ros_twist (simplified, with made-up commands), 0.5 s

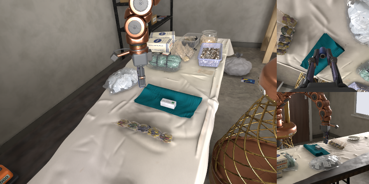R 612 240 106, 0 0 -100, 57 -82 0, 22. Camera 327 738 457, 43 -70 -57, -88 -46 -10

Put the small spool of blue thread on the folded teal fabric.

twist: {linear: {x: -0.011, y: -0.015, z: -0.054}, angular: {x: 0.01, y: -0.01, z: -0.01}}
gripper: {position: 0.020}
